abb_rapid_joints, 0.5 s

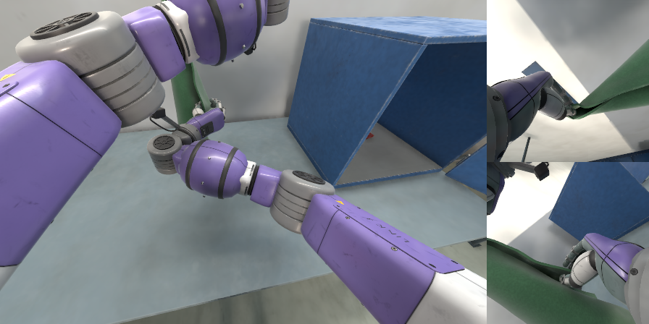R joints 88 -11 -75 69 -35 -98 172, 649 109 1080, 97 23 0, 23 -97 1, 17, tips 15 29 124, 21 62 125, 4 61 125, -13 63 122. L joints 128 -2 -81 49 -8 -104 -10, 669 151 1320, -3 100 3, -99 -2 -15, 0, tips 18 -38 125, 21 -52 126, 4 -46 126, -13 -47 122. Torso joints 421. Base. Head 0 45. Camera 171 0 1305, 71 0 -71, 0 -100 0
T_ROB_R: MoveAbsJ [88.0,-11.2,-75.0,69.0,-35.3,-97.7,172.3], vmax, fine, tool0;
T_ROB_R: g_MoveTo 17.4;
T_ROB_R: Set_thumb [15.3,29.1,124.5];
T_ROB_R: Set_index [20.9,61.5,125.4];
T_ROB_R: Set_middle [4.0,61.4,125.3];
T_ROB_R: Set_ring [-12.6,62.5,121.7];
T_ROB_L: MoveAbsJ [127.6,-1.8,-81.4,48.5,-7.8,-104.1,-10.0], vmax, fine, tool0;
T_ROB_L: g_MoveTo 0.0;
T_ROB_L: Set_thumb [18.3,-38.5,125.0];
T_ROB_L: Set_index [21.2,-52.4,126.3];
T_ROB_L: Set_middle [4.0,-46.4,125.6];
T_ROB_L: Set_ring [-12.7,-47.3,121.9];
Set_torso [421.1];
Set_base [0.0,0.0,0.0];
Set_head [0.0,44.9];

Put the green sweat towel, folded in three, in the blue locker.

T_ROB_R: g_MoveTo 0.0;
T_ROB_R: Set_thumb [15.4,38.4,124.5];
T_ROB_R: Set_index [20.9,52.0,125.5];
T_ROB_R: Set_middle [4.0,51.8,125.4];
T_ROB_R: Set_ring [-12.6,53.0,121.8];
T_ROB_L: Set_thumb [22.3,-83.1,98.7];
T_ROB_L: Set_index [18.4,-23.3,111.1];
T_ROB_L: Set_middle [5.1,-33.4,116.8];
Set_base [-0.1,0.0,0.0];
